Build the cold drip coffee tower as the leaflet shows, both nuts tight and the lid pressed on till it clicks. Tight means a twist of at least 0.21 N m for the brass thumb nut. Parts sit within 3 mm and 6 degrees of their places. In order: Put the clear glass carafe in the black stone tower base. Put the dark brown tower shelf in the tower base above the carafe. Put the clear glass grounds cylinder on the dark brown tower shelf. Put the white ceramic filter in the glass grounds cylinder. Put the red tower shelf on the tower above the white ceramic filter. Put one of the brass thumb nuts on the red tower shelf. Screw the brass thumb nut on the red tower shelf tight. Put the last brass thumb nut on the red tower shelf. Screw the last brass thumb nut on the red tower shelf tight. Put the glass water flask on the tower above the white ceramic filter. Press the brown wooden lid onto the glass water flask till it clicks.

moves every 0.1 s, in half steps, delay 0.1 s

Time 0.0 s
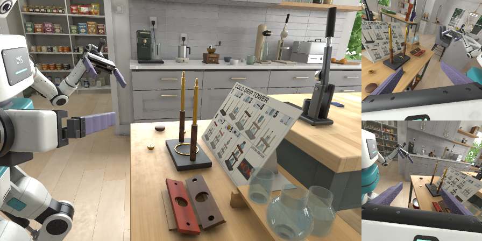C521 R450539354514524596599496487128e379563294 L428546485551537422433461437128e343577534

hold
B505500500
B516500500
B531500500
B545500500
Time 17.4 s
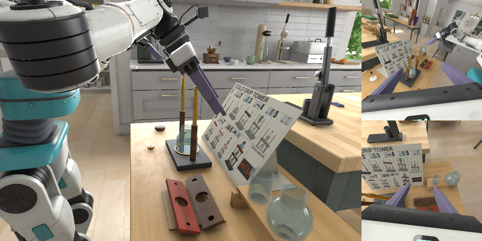C521 R523544392558581507496511401080e463505317 L466518496551537422433461437128e381548546

R494552487515532508487
R495552488515532508500
R495552488516532510492
R492552488516532510500
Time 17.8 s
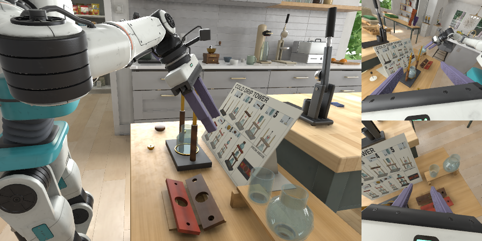C521 R522555389553584504471522407061e461509316 L466518496551537422433461437128e381548545

R492552488515532508492
R492552488515532508500
R492552488518530508492
R492550488518530508500
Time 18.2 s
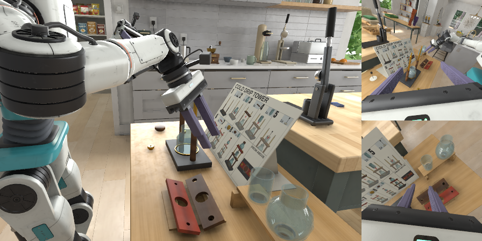C521 R521567386548588502448530420045e460513316 L466518496551537422433461437128e381548546

R494550490516532510495
R494552492516532510500e495506497
R494552492516532510500
R494552490515532508500
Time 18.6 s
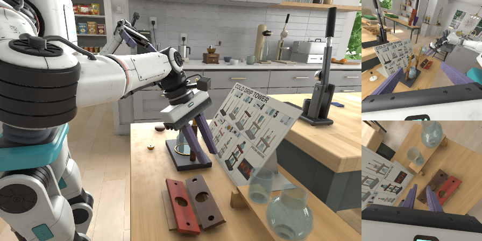C521 R519579384542591503428535439032e458515315 L466518496551537422433461437128e381548545

R495554491515532508500
R498552494516532510500
R497550497516530510500
R502544499514526507500
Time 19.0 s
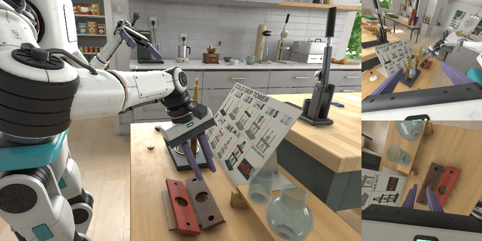C521 R518590382536593504414535464032e457518315 L466518496551537422433461437128e381548545

R503532500511520504500
R503518500507512502500
hold
hold
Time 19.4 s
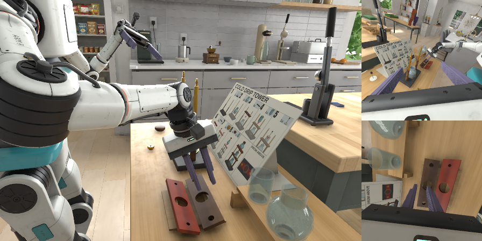C521 R519598382533594506408534480032e456521316 L466518496551537422433461437128e381548545

R500502500
R506514500500500500500
R510528502501502502500
R511532504
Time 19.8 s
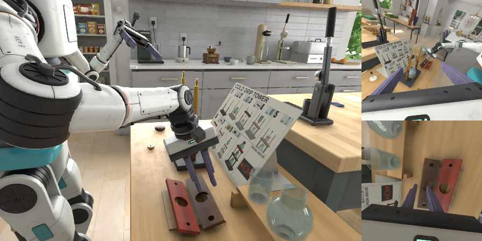C521 R520600383533594506408534481032e456522316 L466517496551537422433461437128e381548545

R511528501
R508524501
R506518500
R504510502
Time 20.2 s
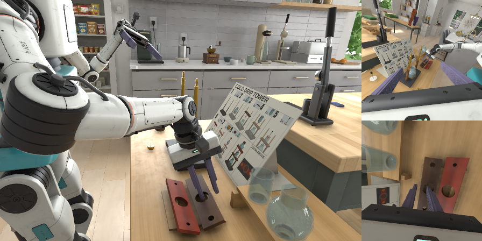C521 R522606383533594507408533482032e457525318 L466518496551537422433461437128e381548545

R501504502
hold
R499500498500500500468
hold
hold
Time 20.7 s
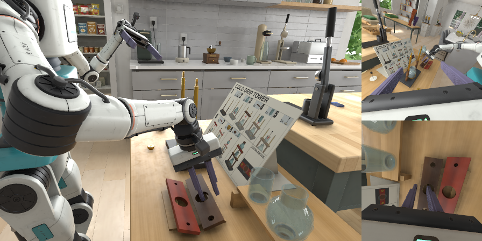C521 R522607383533594507408533481032e457525319 L466518496551537422433461437128e381548545

hold
hold
hold
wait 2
R501474502500496500500
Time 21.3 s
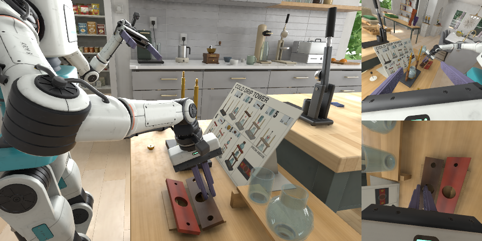C521 R522607383533594507408533481011e457525319 L466518496551537422433461437128e381548545

R500450506499490498500
R499442511496478498500
R497450515494470500500
R497454518494466500500
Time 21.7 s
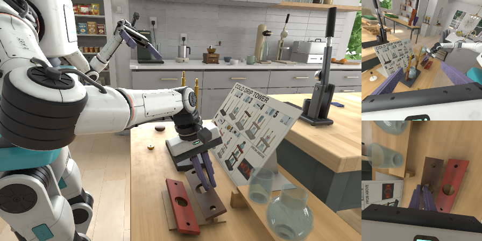C521 R522598384533594508410534473011e457522317 L466517496551537422433461437128e381548545

R496456520494464500500
R496454520493462498500
R497456521494464500500e511478501
R497458521494464500500
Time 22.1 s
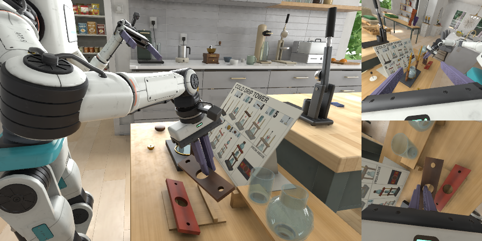C521 R521588388531594513421533448011e459519317 L466518496551537422433461437128e381548545

R497458521494464500500
R495456522494464500500
R495456522494464500500
R497458524493464498500
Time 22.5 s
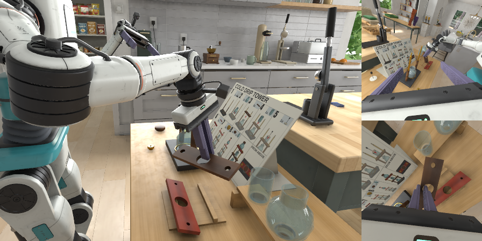C521 R520579393528595516439531427011e461515318 L466518496551537422433461437128e381548545

R497458524493464498500
R497458524494464500500
R497458521494464500500
R498458523494464500500
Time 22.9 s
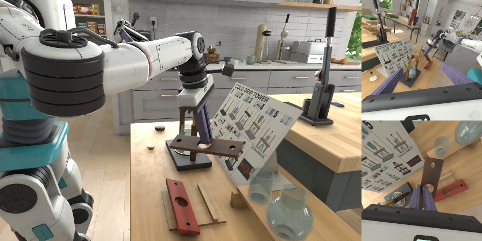C521 R519569398524595519462527412011e465513321 L466518496551537422433461437128e381548545

R497456524494464500500
R497458524494464500500
R497458524496466498500
R497458524495466497500
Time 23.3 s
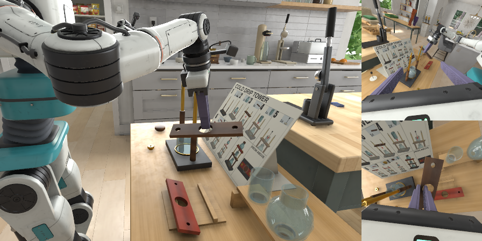C521 R519560403519596521488523403011e469511325 L466518496551537422433461437128e381548545

R498458523493464498500
R500460524494464500500
R498460525494464500500
R497458524493464498500
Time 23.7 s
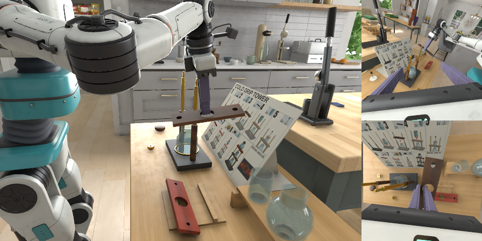C521 R518551408515597521515519403011e474508331 L466518496551537422433461437128e381548545

R500458524493464498500
R499460527494464500500
R499462527494464500500
R499462527495464497500
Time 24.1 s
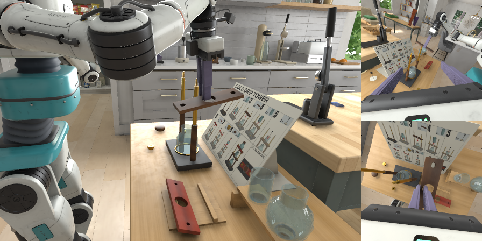C521 R518542414510598520541514410011e479504338 L466518496551537422433461437128e381548545

R499462527495464497500e516464531
R501462528493464498500e516452531
R500464531494466500500e513452534 Le500500500
R499468533496466498500e510456533
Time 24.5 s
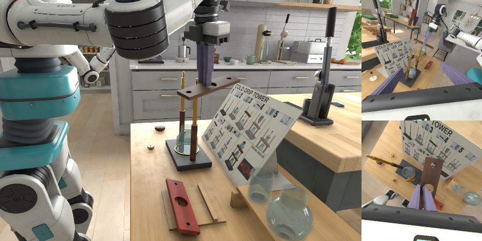C521 R518534420506598517565509424011e483497346 L466517496551537422433461437128e381548545

R499470535495464497500e510458539
R497472537495464497500e509456545
R494478539493464498500e508468546
R490486540494464500500e505474543
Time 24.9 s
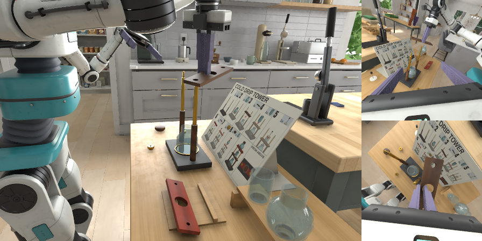C521 R517527427503599514583505444011e485487354 L466517496551537422433461437128e381548546

R484492543496464498500e504472541
R480494541495464497500e503480540
R473496539495464497500e503484540
R472498537494464500500e499476535
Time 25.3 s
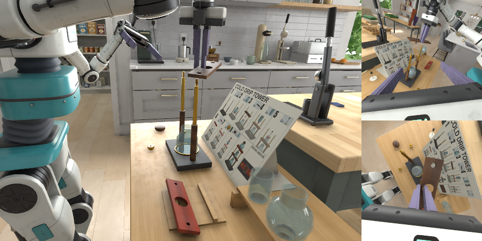C521 R514525436501600510595502469011e486482364 L466518496551537422433461437128e381548545

R473498536494464500500e497474537
R472498535494464500500e497484537
R469502534494464500500
R472510529495466497500
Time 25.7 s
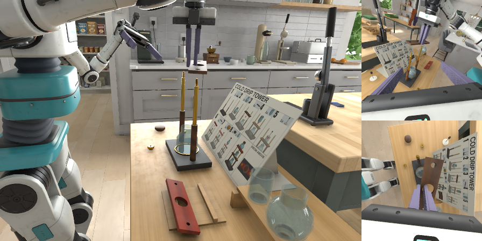C521 R508525444499600505600501497011e485477372 L466518496551537422433461437128e381548545

R478518524495466497500
R485522516497472500500
R491518511497482500500
R495510504497490500500
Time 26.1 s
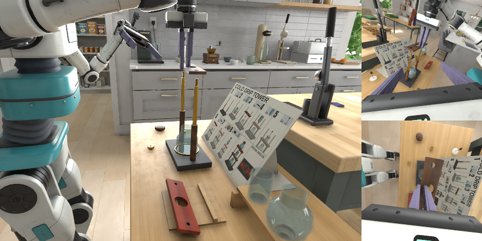C521 R503528450500600501598500521011e485478378 L466518496551537422433461437128e382548546

hold
R500500500
hold
R500502500
R499510498502498499500
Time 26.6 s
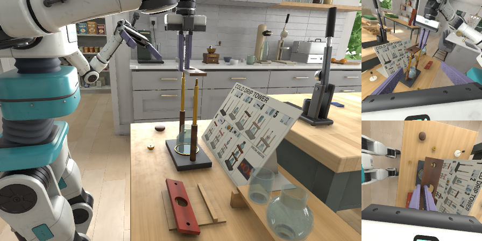C521 R502529450500600500597500525011e485479379 L466518496551537422433461437128e381548546

R500520497503496497500
R502526496
R502528499
R500528500
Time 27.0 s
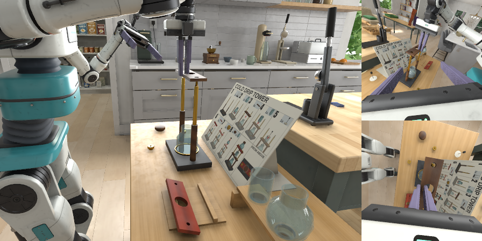C521 R502534450501600501596499527011e486481377 L466518496551537422433461437128e381548546

R500528500
R500528500
R500532500
R500548500
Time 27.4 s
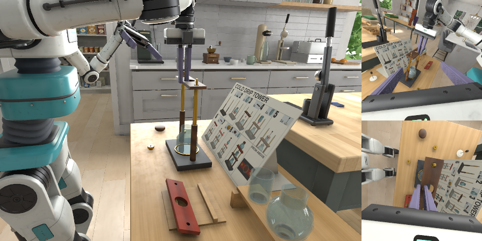C521 R502540450501600501596499527011e487484376 L466518496551537422433461437128e381548546

R500562500
R500570500
R500572500
R500574500
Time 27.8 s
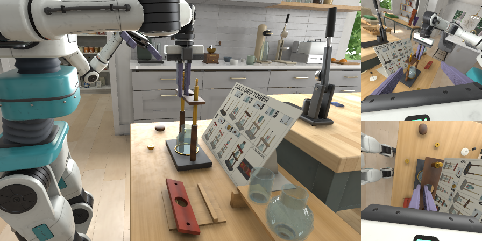C521 R502554450501600501596499527011e487490375 L466518496551537422433461437128e382548546

R500570500
R500554500
R500538500
R500528500
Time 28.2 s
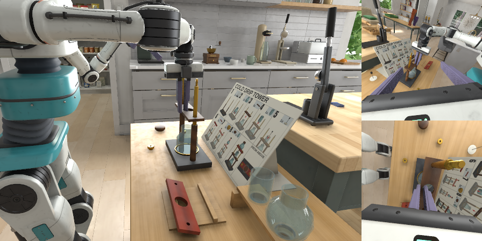C521 R502568450501600501596499527011e488498375 L466518496551537422433461437128e382548546

R500522500
R500510500
R500502500
hold
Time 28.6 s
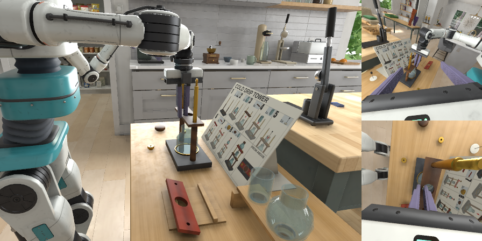C521 R502571450501600501596499527011e488500375 L466518496551537422433461437128e382548546

hold
R500500500500500500515
R500500500500500500513
hold
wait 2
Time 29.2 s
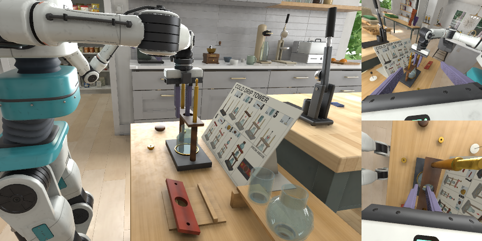C521 R502571450501600501596499527024e488500375 L466518496551537422433461437128e381548546

hold
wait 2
R500476500
R497452500500504500500
R486440493505514496500
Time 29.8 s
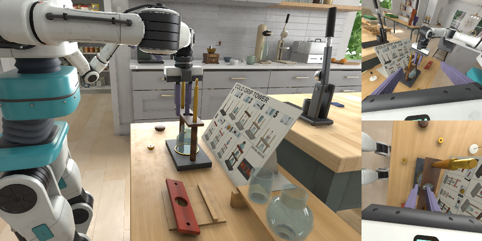C521 R502568450501600501596499527024e488499375 L466518496551537422433461437128e381548546

R476446484508526494513
R469454474509532492500
R466464466509534492528
R466472458509534492500
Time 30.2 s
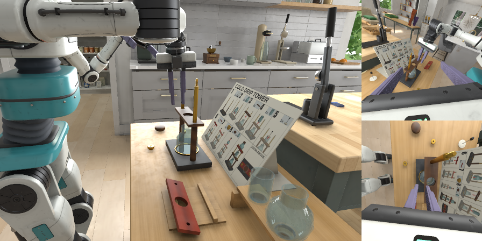C521 R497557445507600506599492507024e487494367 L466517496551537422432461437128e382548546

R473480450509534492540
R485490442509534492500
R495498439508534494511e482494436
R506504439508532494500
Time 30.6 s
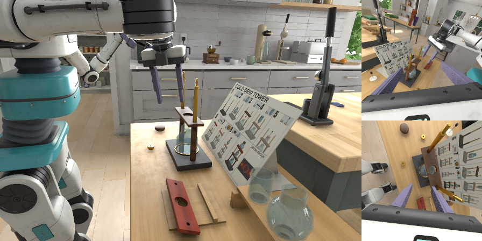C521 R492553434516598511597486480073e485492353 L466517496551537422432461437128e382548546

R516506439509532492507
R523510438509534492500
R529512441509534492500
R533512443508534491500
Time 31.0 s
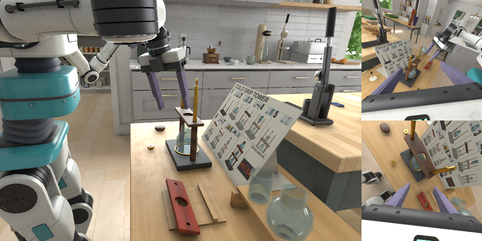C521 R496555421525596513588483455081e479493338 L466517496551537422433461437128e381548545

R537512445508534491500
R541514446509532492500
R542514448509532492504
R542514448508534491500
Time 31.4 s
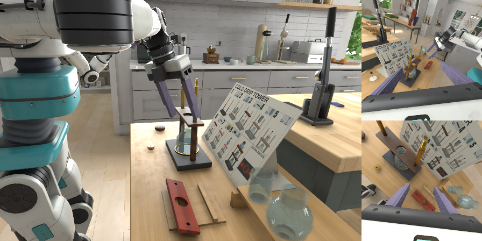C521 R504558409534593512573482434081e473496327 L466518496551537422433461437128e381548545

R544514450508534491500
R546516450509534492500
R549516453511534491500e479502479
R548516454509534489500
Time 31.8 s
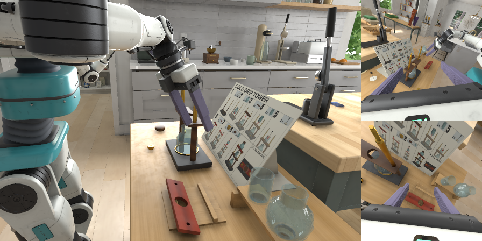C521 R514561398543590508552483416085e467498320 L466518496551537422433461437128e381548545

R549514456509534489500
R550518454508534491503
R552518456508532491500
R550518457509532489500
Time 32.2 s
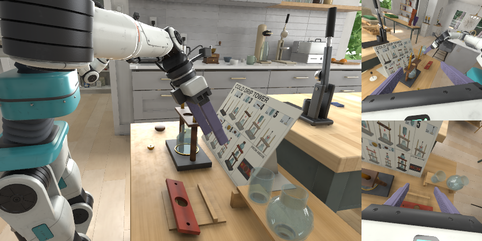C521 R525565388550586502527486405085e463499317 L466517496551537422433461437128e381548545

R550520460509534489500
R550522460509534492503
R550524463509532492494
R549528466509532489500
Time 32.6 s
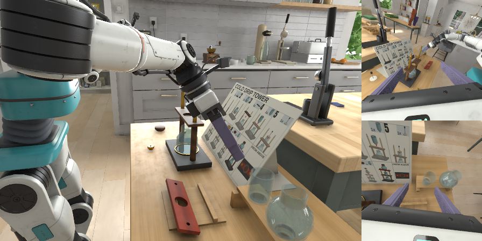C521 R536569379555583495501493400088e463502317 L466518496551537422433461437128e381548545

R545530472509532489500
R536526477506526492500
R527518485503518495500
R512510492
